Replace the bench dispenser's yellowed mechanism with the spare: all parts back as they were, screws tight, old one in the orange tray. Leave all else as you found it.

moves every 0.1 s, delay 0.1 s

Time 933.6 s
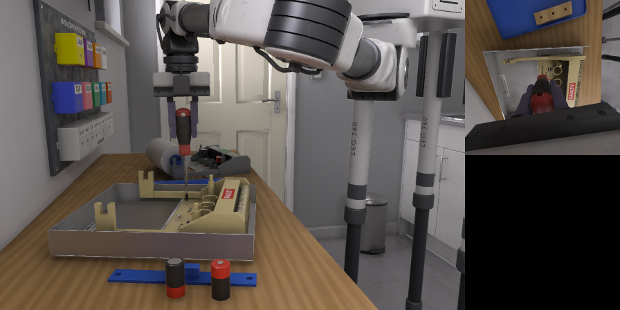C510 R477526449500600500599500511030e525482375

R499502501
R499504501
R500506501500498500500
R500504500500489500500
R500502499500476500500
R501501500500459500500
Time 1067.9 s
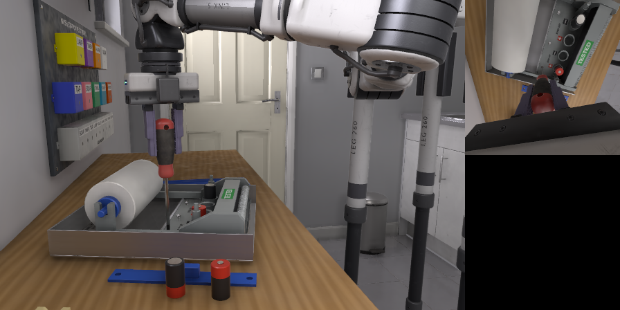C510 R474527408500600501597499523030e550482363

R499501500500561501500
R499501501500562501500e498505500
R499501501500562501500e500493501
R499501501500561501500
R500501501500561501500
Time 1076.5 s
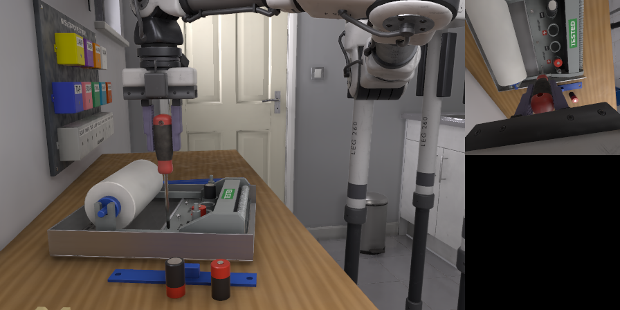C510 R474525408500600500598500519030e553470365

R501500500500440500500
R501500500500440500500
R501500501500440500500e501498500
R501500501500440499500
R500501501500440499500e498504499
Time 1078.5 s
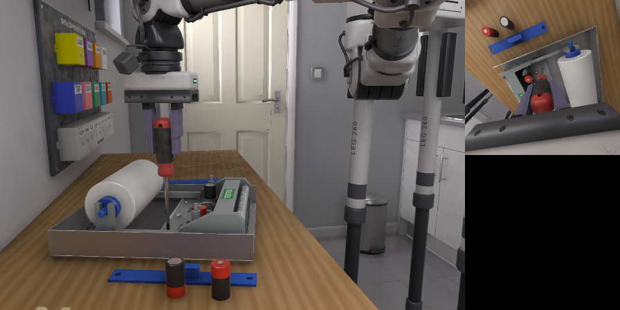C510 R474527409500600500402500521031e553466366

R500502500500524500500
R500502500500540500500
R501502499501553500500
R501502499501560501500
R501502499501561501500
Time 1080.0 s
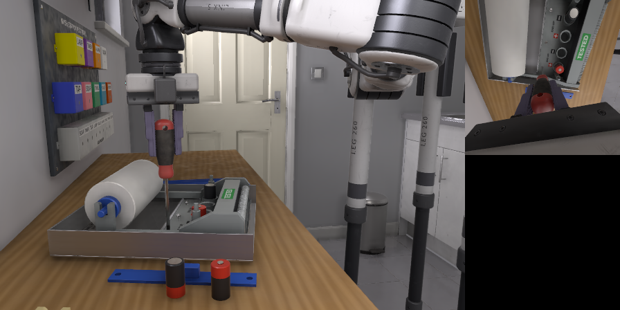C510 R474527408500600500600500509030e550484363

R499502500500561501500
R499502500500561500500
R499502500500561500500e500499500
R499502500500561500500e502493500
R500502500500561501500
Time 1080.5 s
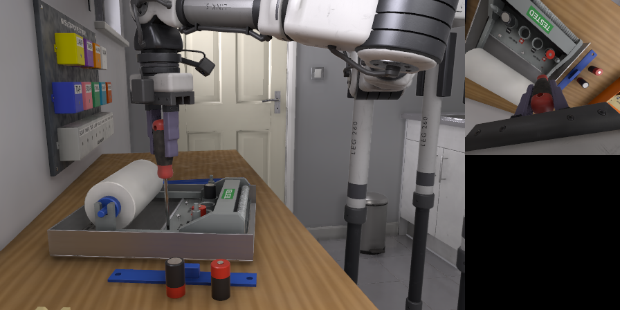C510 R474527408500600500557500418030e550482363

R500502501500561501500
R500502500500561500500
R500502500500557500500
R500501500500538500500
R500501500500516500500
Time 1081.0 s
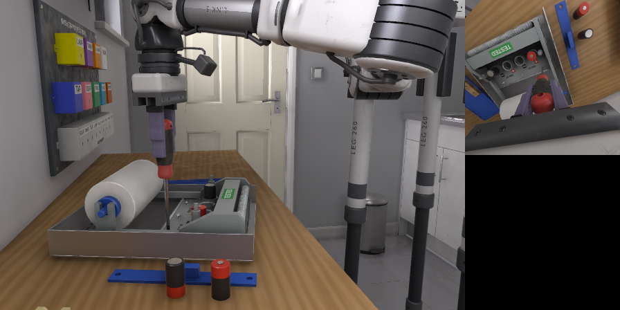C510 R474527408500600500467500406030e549486363

hold
hold
R500496500500486500500
R500491499500471500500
R500491499500456500500
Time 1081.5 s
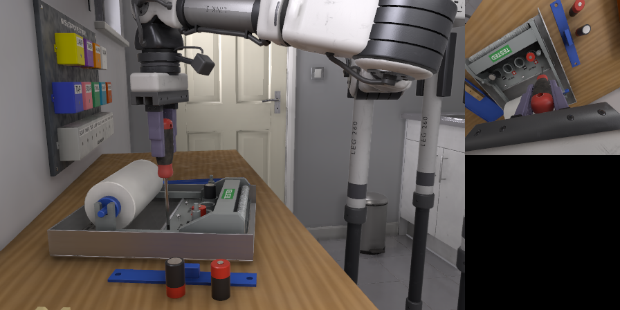C510 R474526408500600500482500402030e550485363

R500496499500447499500
R500500499500441499500
R500500499500440499500
R501500499500440500500
R501500499500440500500
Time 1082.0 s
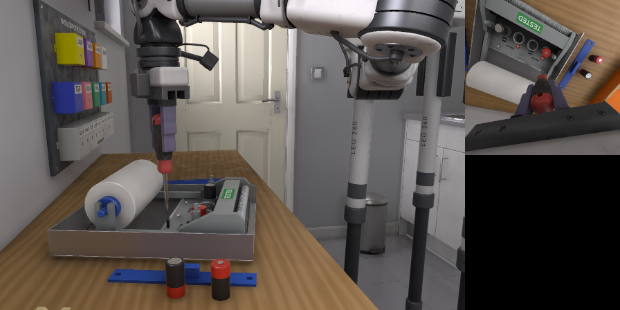C510 R474525408500600500573500432030e551478364

R501501500500440500500
R501501500500440499500
R501500500500440499500
R501500500500440500500
R501500500499440500500
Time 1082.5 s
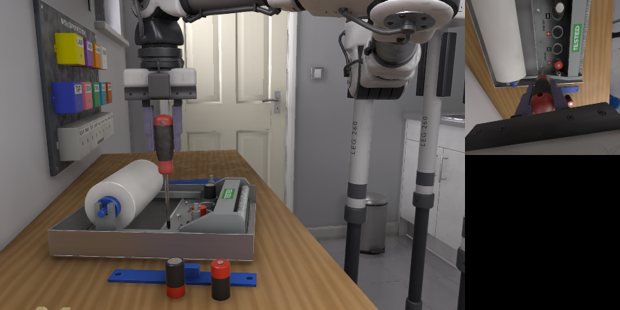C510 R474525408500600500595500530030e553470365

R501500500500440500500
R501500500500440499500
R500500500500440500500e500498501
R500500501500440500500e499502500
R500501501500440500500e500500500
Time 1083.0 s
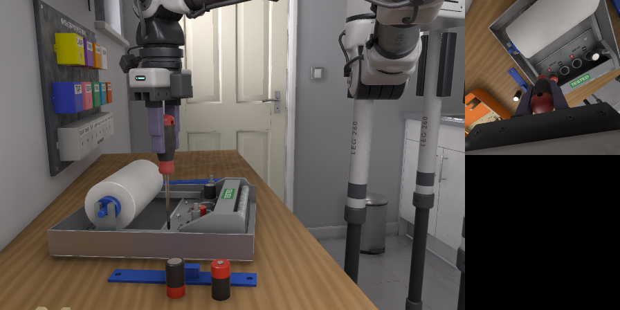C510 R474526408500600500521500598030e554466366

R500500501500440499500e499500500
R500500502500440499500
R500500501500440500500e499502500
R500500501499440500500e499502500
R499500501500440499500e498504499
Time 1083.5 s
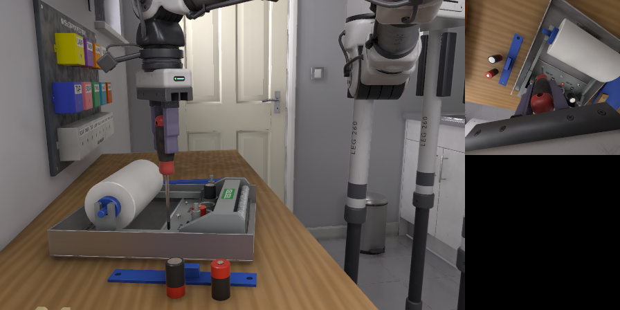C510 R474526409500600500426500567030e554465366

R499500501500444499500e497503500
R499500500500464500500
R500501500500485500500
R500500500
hold
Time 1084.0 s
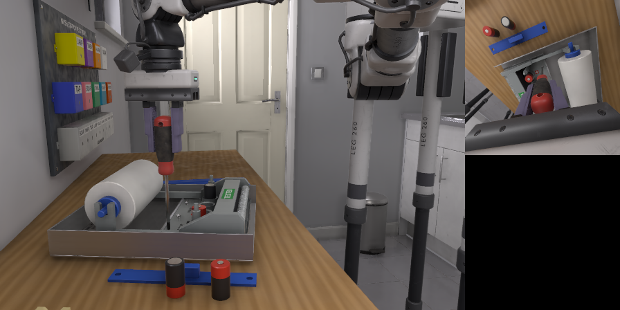C510 R474526409500600500402500519030e553466366

hold
R500500500
R499501500
R499504500
R500506500500502500500
R501504500500511500500
R500501500500524500500
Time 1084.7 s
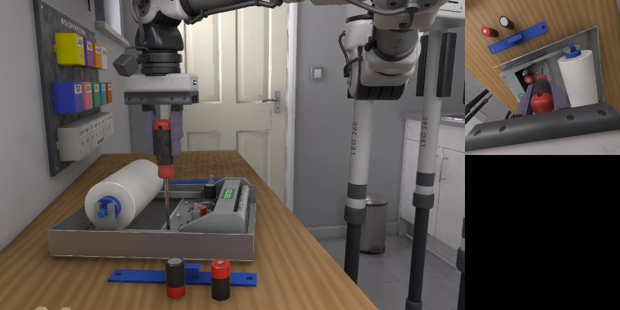C510 R474527409500600500403500525031e553467366

R500501500500541500500
R501501499500553500500
R501501499501559501500
R501501499501561501500
R500501499500561500500
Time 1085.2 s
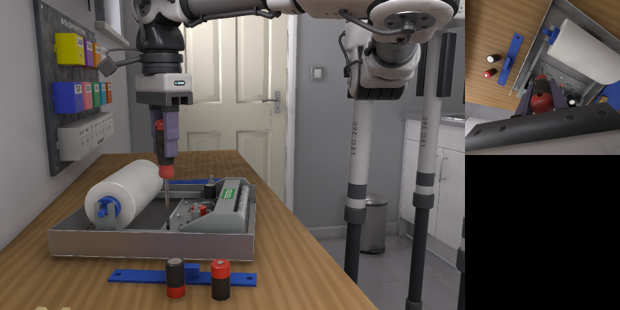C510 R474527409500600500458500591030e553474364

R500501499500561500500e496518497
R500501499500561500500
R500501498500561501500
R500501499500561501500
R499501499500561500500
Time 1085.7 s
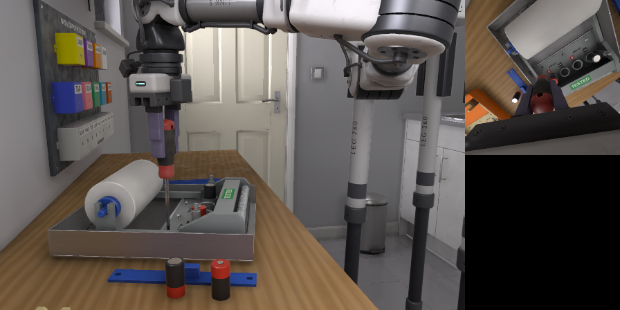C510 R474527408500600500559500581030e551481363

R499501499500561500500
R499501499500561501500
R499501499500561501500e502495500
R499501500500561501500
R499501500500560501500
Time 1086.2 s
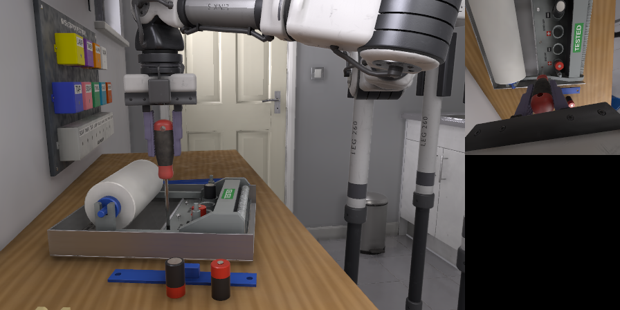C510 R474527408500600501599500488030e551483363

R499501501500560501500
R499501501500561500500e499495501
R500501501500561501500
R500501501500560501500
R500501501500560500500
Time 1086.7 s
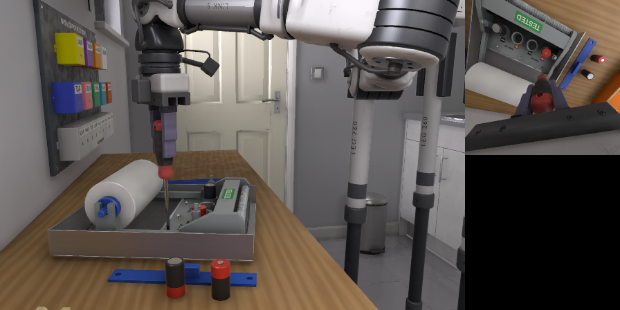C510 R474528408499600500538500407030e550484363

R500501500500561500500
R501501500500557500500
R501501500500537500500
R500501500500515500500
hold
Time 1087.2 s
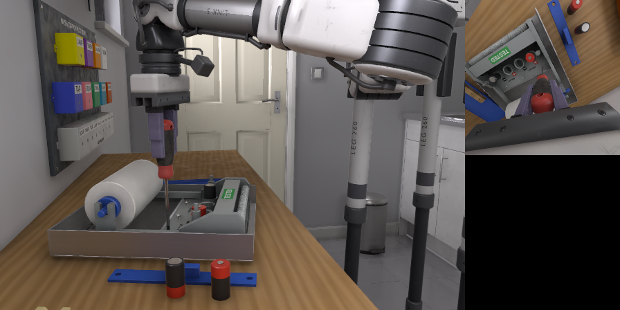C510 R474528408499600500464500407030e550488363

hold
R500495500500486499500
R500490500500471499500
R500491499500455499500
R500496499500446500500
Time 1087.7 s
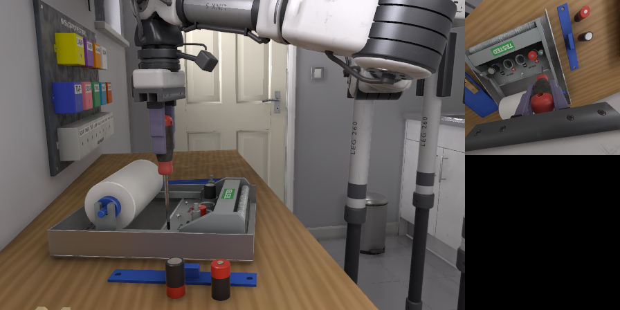C510 R474525408500600500499500400030e550484363

R500500499500441500500
R500500499500440500500
R501500499500440499500
R501500499500440499500
R500500499500440499500
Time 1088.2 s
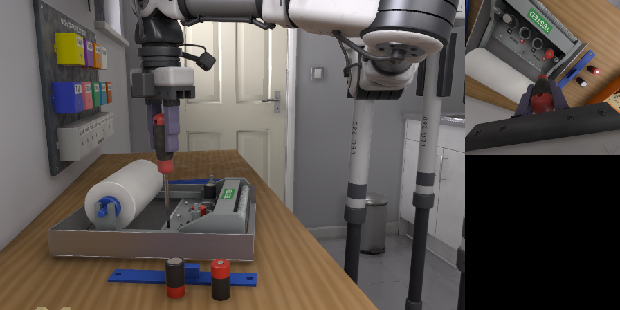C510 R474525408500600500586500449030e551478363

R500501500500440500500
R501501500500441500500
R501500500500441500500
R501500500500440499500
R501500500500439499500
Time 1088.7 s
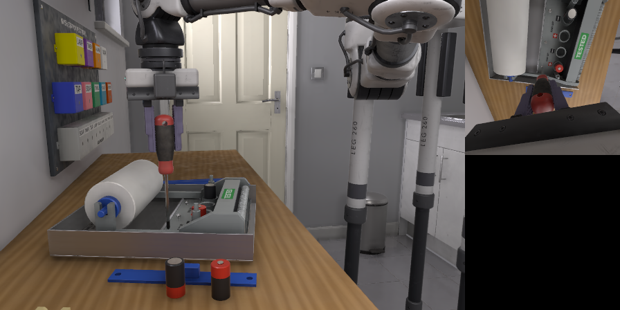C510 R474525408500600500587500549030e553470365

R501500501500440500500
R501500501499440500500e502490503
R500500501500440500500e500497501
R500501501500440499500
R500501501500440499500e499503499
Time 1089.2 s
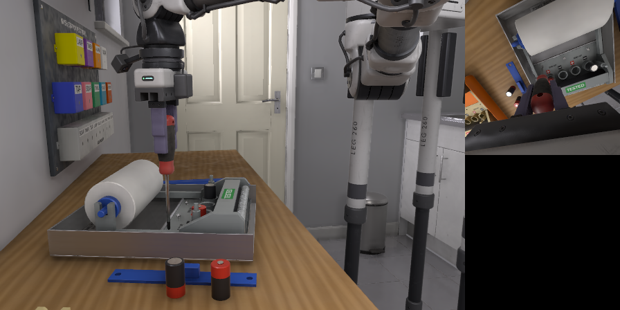C510 R474526408500600500501500600030e554465366

R500500501499440499500
R499500501500440500500e499501500
R499500501500440500500e499501500
R499500501500440500500
R499500500499444499500e497503500
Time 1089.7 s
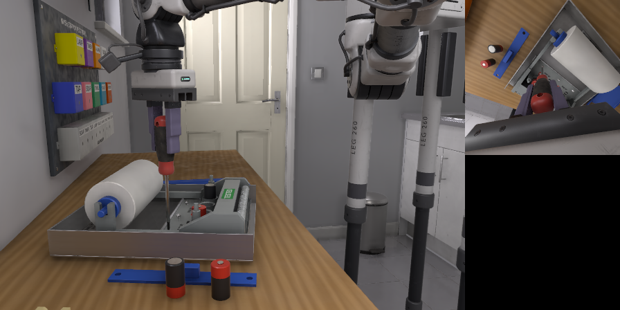C510 R474526409500600501413500550030e554465367

R499500500499463499500
R500500500500485500500e499509497
R500500500
hold
hold
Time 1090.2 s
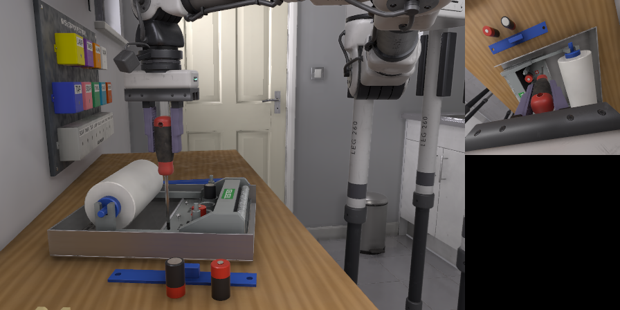C510 R474526409500600500402500520030e553467366

R500503500
R500506501500502500500
R500506501500511500500
R500503500500524500500
R501502499501542500500
R501502499501555500500
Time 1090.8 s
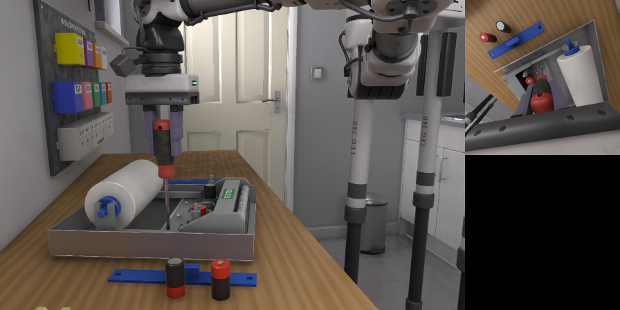C510 R474527409500600500409500541031e553470365

R501502499500562500500
R501502499500560500500
R500502499500540500500
hold
R500502500500503500500
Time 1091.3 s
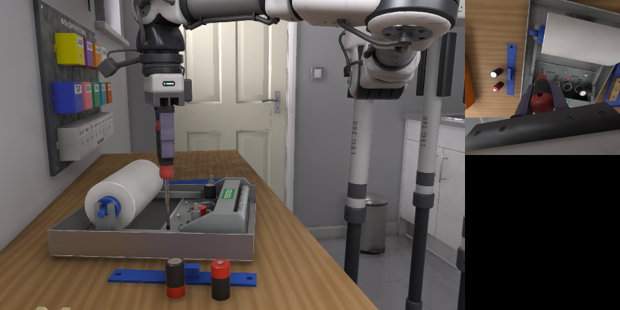C510 R474528409500600500472500596030e552475364

hold
R500502500500505500500
R500501499500525500500
R500501499500548500500
R500501499500560500500
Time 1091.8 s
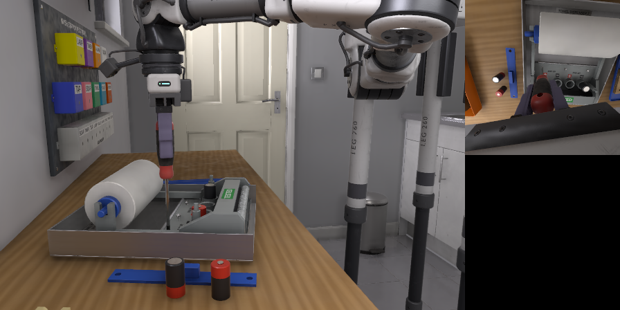C510 R474528408500600500494500600030e552478363

R500501499500559500500
R500501499500539500500e497512499
R500501499500517500500
hold
R500501500
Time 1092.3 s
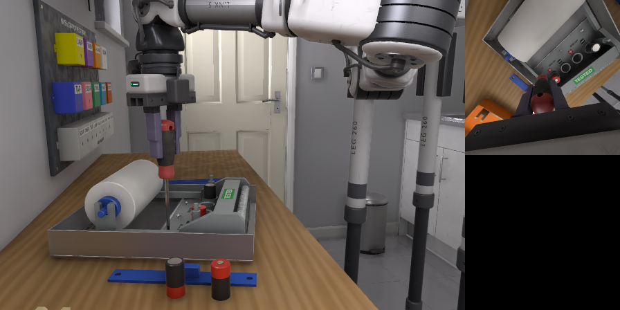C510 R474528408500600500558500582030e551482363

R500501500500504500500
R500501500500524500500
R499501499500547500500
R499501499500561501500
R499501499500560501500e502496500
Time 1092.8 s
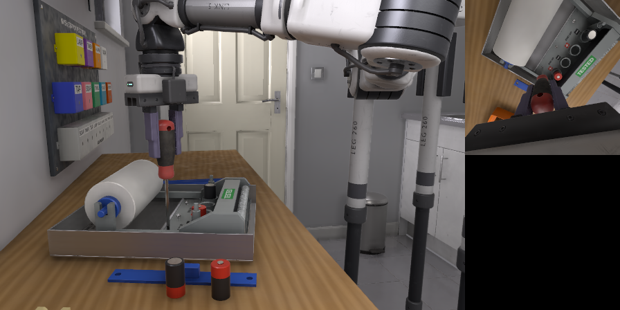C510 R474528408500600500586500550030e550485363

R499501500500539501500
R499501500500516500500
R499501500499504500500
hold
R500501500500505501500
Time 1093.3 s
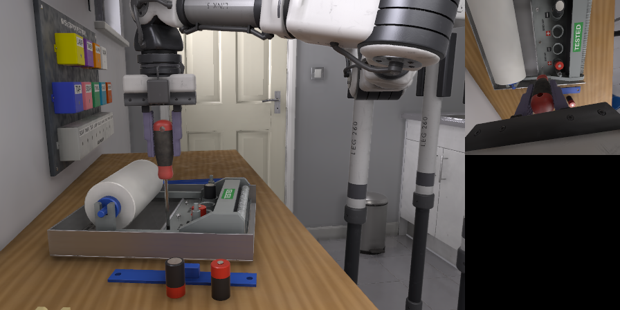C510 R474528408501600500600499507030e550482363

R500501500500525501500
R499501500500548501500
R499501500500561501500
R499501500500560500500e499495501
R499501500500540500500e502486501
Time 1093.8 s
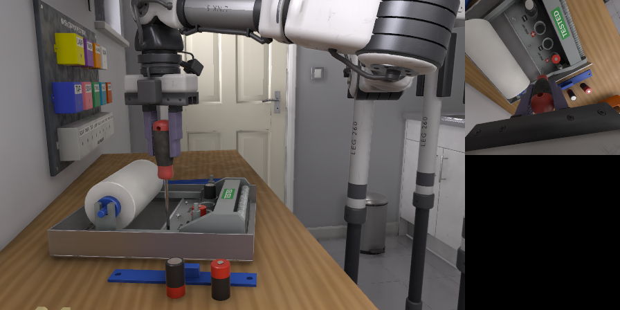C510 R474528408500600500584500446030e550484363

R500501500500518500500
hold
hold
R500501500500514500500
R499501501500527501500
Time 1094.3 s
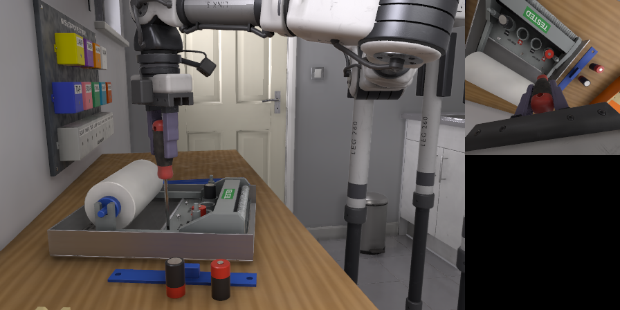C510 R473528408500600500568500427030e551482363

R499501501500534501500
R500501501500532500500
R500501501500522500500
hold
R500501500
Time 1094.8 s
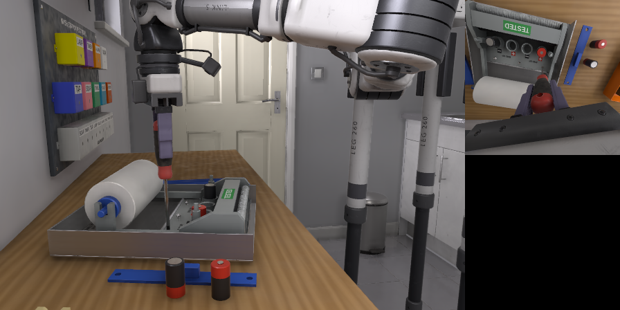C510 R473528408500600500532500405031e550484363

R500501500500503500500
R500501500500502500500
R500501500500497500500
R500499500500492500500
R500493500500492500500
R500487500500492500500
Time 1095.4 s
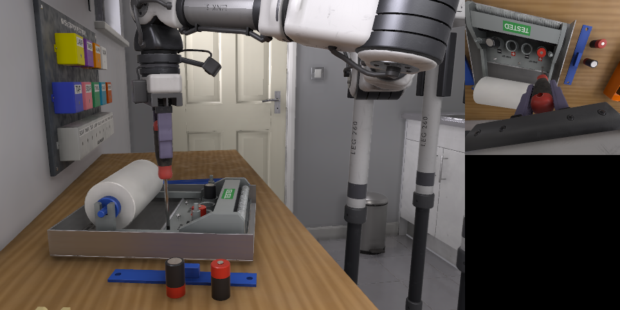C510 R473527408500600500537500407030e550483363

R500488500500475500500
R501495501499454500500
R501499503499442499500
R501500505500440499500
R501500508500439500500
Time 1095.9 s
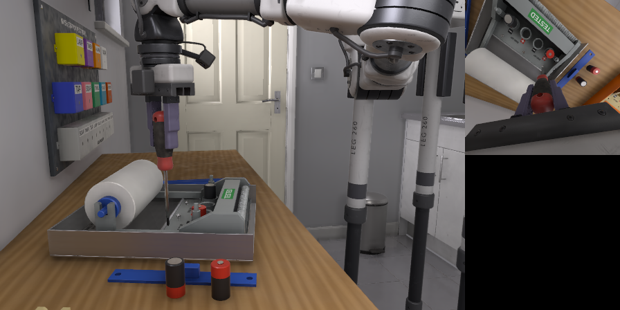C510 R474524409501600500586499449030e550476364

R502500509500439500500
R502500511500439500500
R502500511500439500500
R502500513500439500500
R502500514500439500500
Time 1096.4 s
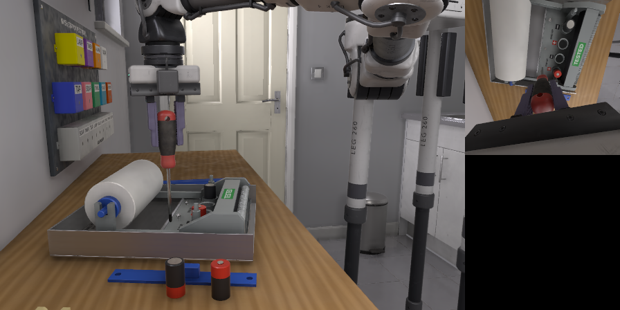C510 R474524414500600500586500551030e551467367

R502500514500439500500e495491505
R502501514500439499500e494495504
R501501515500439499500e492504501
R501500514500439500500e492501503
R501500514500438500500e491507501
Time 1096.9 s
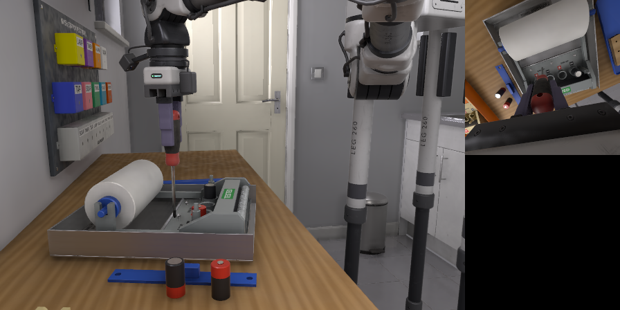C510 R475524422500600500497500600030e547464369

R500500513500438500500e492500503
R500500512500439499500e491505502
R500500510499439499500e493497504
R500500509500439499500e493502502
R500500508500439500500e495498503
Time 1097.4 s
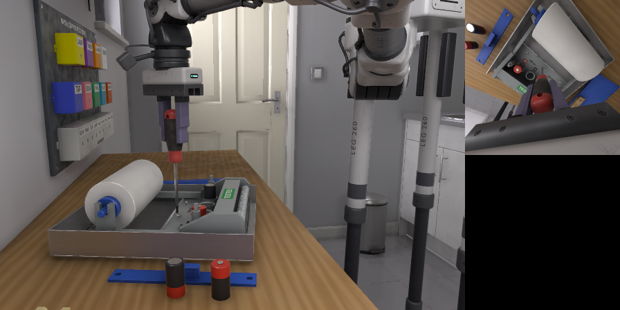C510 R475525428500600500411500545030e544465370

R500500505500439500500e499492504
R499500502499443499500e501482507
R499499501500462499500
R500500501500484500500
hold
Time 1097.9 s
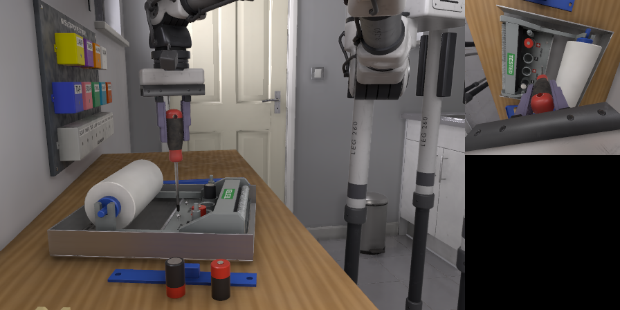C510 R475525430500600500408500461030e544460372

hold
R500501499
R500504499
R500506499
R500506500500504500500
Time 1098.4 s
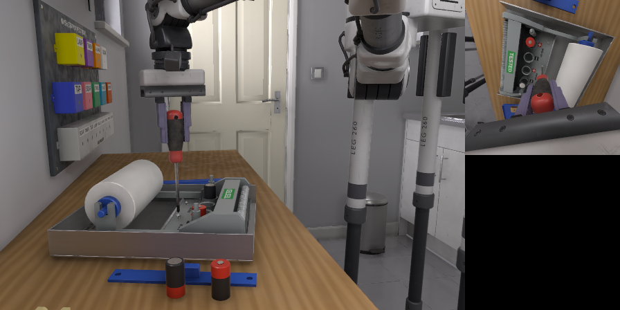C510 R475526429500600500408500460030e544461371

R500504500500524500500
R501502500500546501500
R501501499500559501500e497523493
R501501499500562501500
R501501499500562500500
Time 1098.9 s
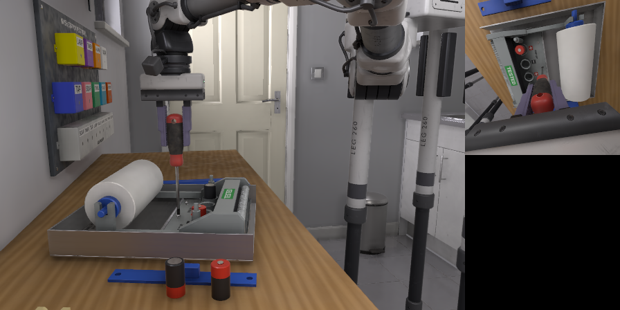C510 R475527429500600500403500523031e542469369

R501501499500562500500
R501501499500563500500
R501501499500563500500
R501501499500562500500
R500501499500562500500
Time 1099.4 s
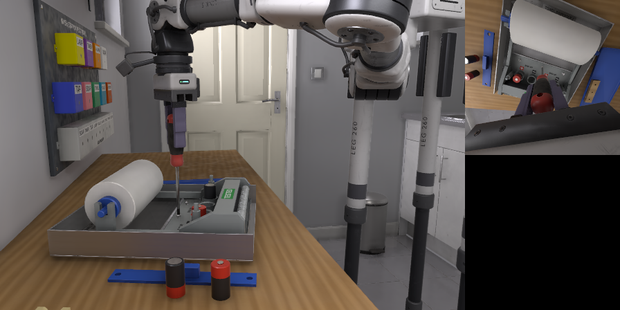C510 R475527429500600501475499597030e541477367

R500501499500562500500
R500501499500562500500e495519499
R500501499500562501500e499509499
R500501499500562501500e501498500
R499501499500562500500
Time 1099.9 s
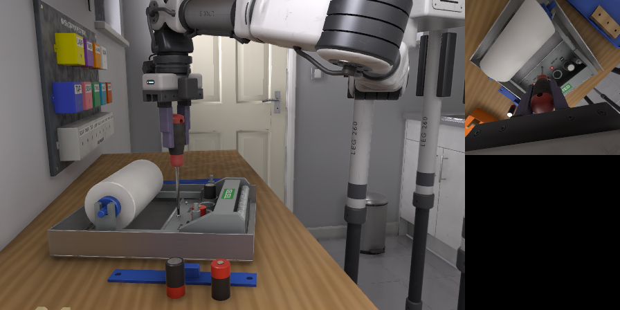C510 R475527429500600500574500567030e540482367

R499501499499562500500
R499501499500562500500e500499500
R500501499500561500500e502493500
R500501500500561501500
R500501500499562501500e497505501
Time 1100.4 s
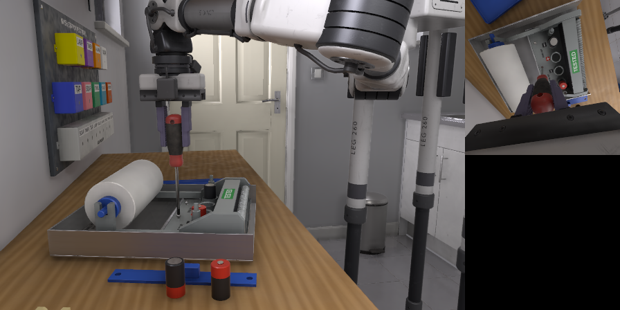C510 R475527429500600501594501467030e540483367

R499501500499562500500e500496500
R500501500500562500500
R500501500500562500500
R500501501499562500500e496506501
R500501501499561500500e500492501
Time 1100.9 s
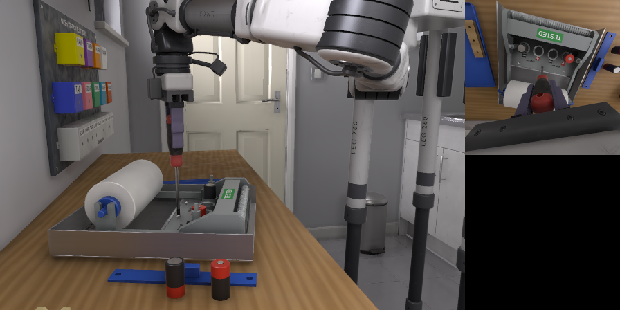C510 R475527429499600501514501401030e539484367

R501501500499558500500
R501501500500538500500
hold
hold
R500501500499500499500
